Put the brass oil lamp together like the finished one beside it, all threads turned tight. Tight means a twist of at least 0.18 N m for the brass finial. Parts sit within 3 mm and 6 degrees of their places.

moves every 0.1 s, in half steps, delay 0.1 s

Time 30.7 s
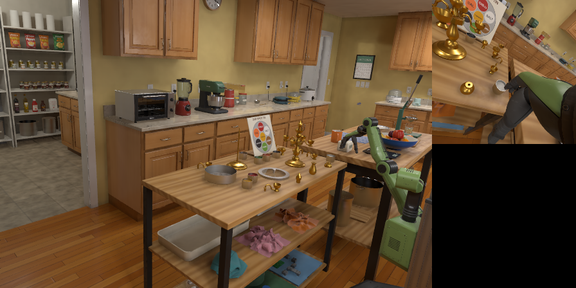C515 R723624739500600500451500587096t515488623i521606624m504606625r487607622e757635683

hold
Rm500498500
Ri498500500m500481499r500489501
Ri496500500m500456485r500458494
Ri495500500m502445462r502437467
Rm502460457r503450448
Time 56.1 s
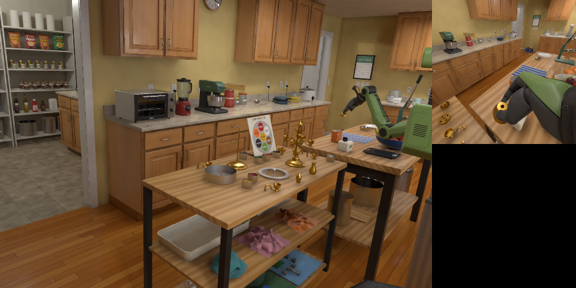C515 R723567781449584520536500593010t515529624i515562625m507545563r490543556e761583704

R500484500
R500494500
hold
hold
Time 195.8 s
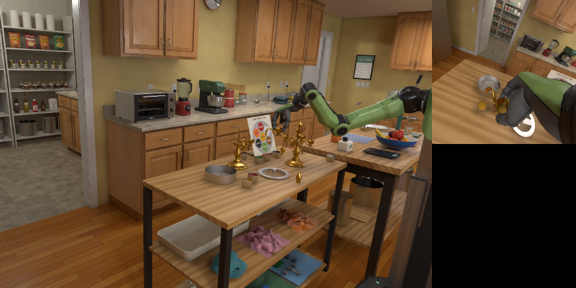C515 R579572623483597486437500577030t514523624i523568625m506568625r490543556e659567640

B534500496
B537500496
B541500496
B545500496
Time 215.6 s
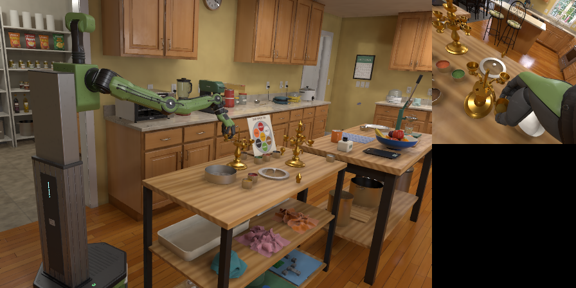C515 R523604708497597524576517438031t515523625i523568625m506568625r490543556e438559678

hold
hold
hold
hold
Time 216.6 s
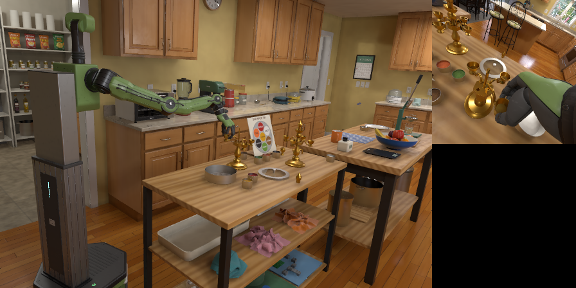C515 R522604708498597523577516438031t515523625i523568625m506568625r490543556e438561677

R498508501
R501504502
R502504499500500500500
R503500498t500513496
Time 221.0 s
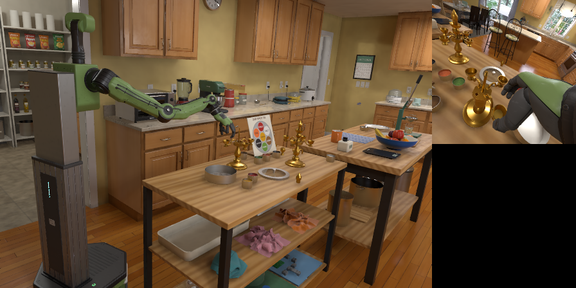C515 R522601707511597521580505440058t515510624i523583625m506583625r490540566e435568671

hold
hold
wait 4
R504466505500496500500
R506432508500492500500
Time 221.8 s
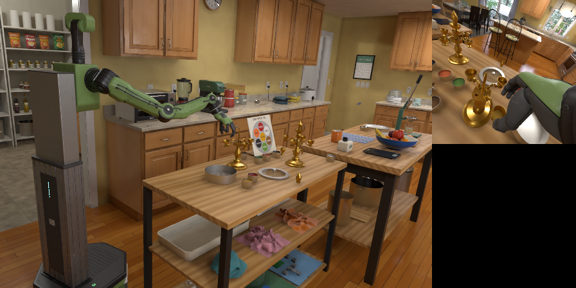C515 R522601707510597521580505440058t515510624i523583625m506583625r490540566e436568671

R506408508500490500500
R503404508500490500500
R501402504500488500500
R500404500500488500500
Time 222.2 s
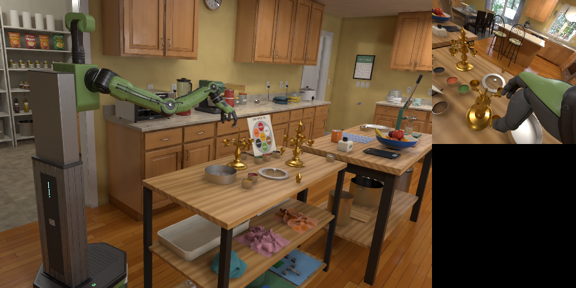C515 R523582709509597522584504445058t515510624i523583625m506583625r490540566e438561673

R498404497500488500500
R495406494500488500500
R494416492500490500500
R494432492500492500500
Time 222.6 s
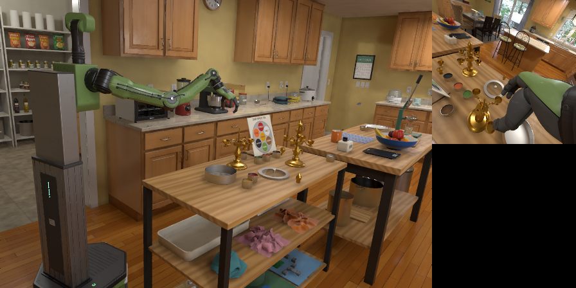C515 R523563708507597522588504453058t515510624i523583625m506583625r490540566e441552675

R496460495
R499486498500498500500
hold
hold
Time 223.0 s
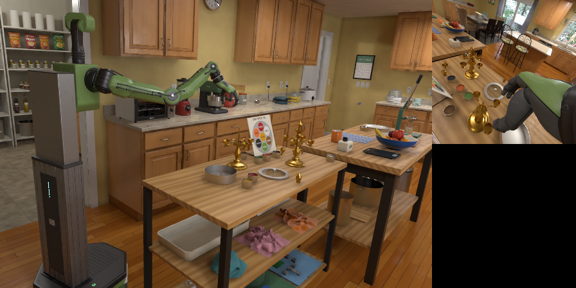C515 R522556707507597523589504455058t515510624i523583625m506583625r490540566e442548675

hold
hold
R498500501
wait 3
B500500495
B500500481
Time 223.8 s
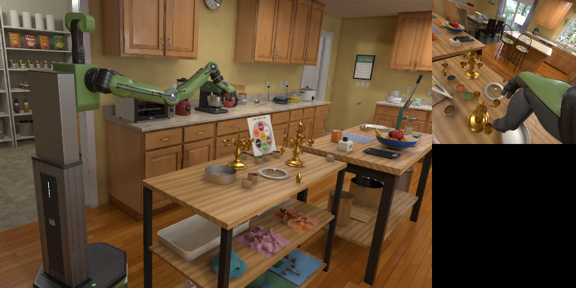C515 R522556707507597523589504455058t515510624i523583625m506583625r490540566e442548675

R499500498 B500500464
R501500494 B500500454
B500500458
B500500474
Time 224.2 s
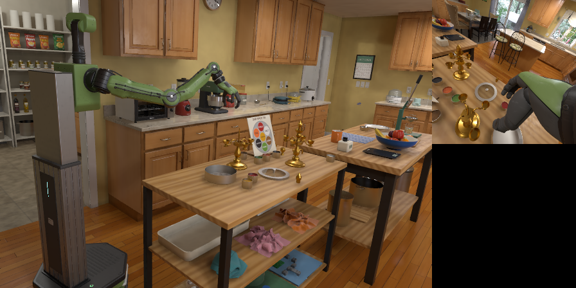C515 R525556690509597522585504448058t515510624i523583625m506583625r490540566e443548664

hold
R496500511
hold
hold
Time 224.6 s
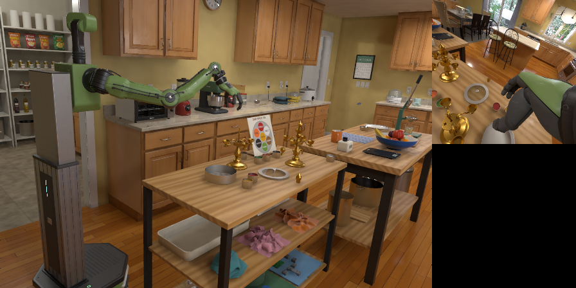C515 R526556680510597522583504444058t515510624i523583625m506583625r490540566e443548659

R501500494
hold
hold
hold
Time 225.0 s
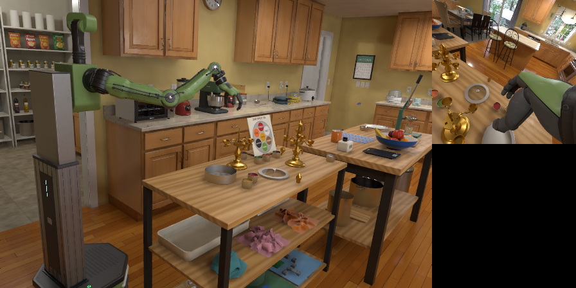C515 R526556680509597522583504444058t515510624i523583625m506583625r490540566e443548659

hold
hold
hold
B502500500
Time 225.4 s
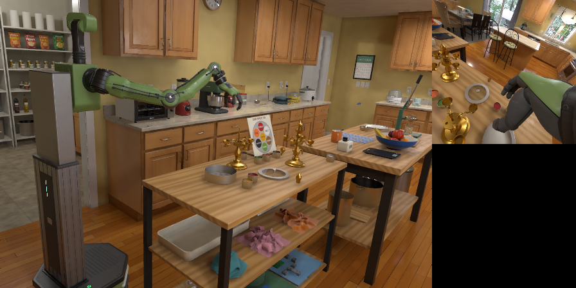C515 R526556680510597522583504444058t515510624i523583625m506583625r490540566e443548659

B505500500
B509500500
B513500499
B517500499
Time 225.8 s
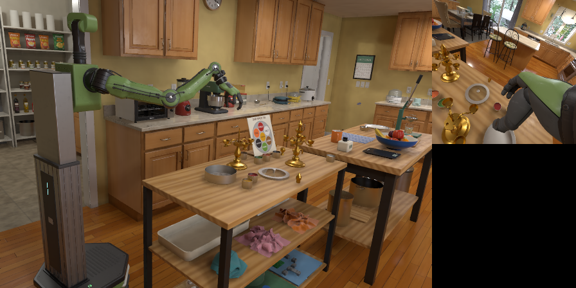C515 R527556681510597522583504444058t515510624i523583625m506583625r490540566e444548660

B520500499
B524500499
B527500499
B531500499
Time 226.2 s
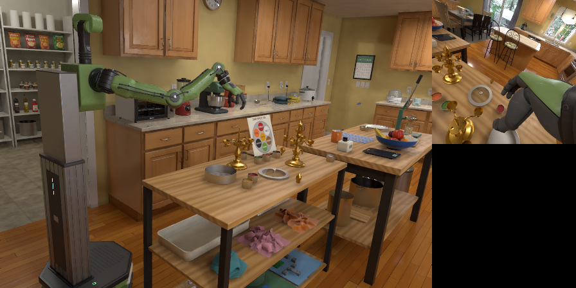C515 R532556687510597522583504444058t515510624i523583625m506583625r490540566e449548666

B534500499
B538500499
B541500498
B544500498
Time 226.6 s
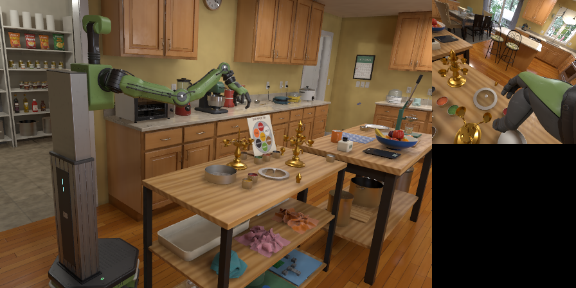C515 R540556697510597522582504444058t515510624i523583625m506583625r490540566e457548677

B547500497
B550500497
B553500497
B556500497
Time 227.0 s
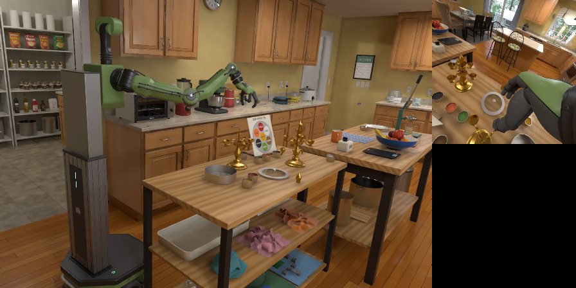C515 R552556711510597522582504443058t515510624i523583625m506583625r490540566e469548691

B558500497
B561500497
B563500497
B566500496
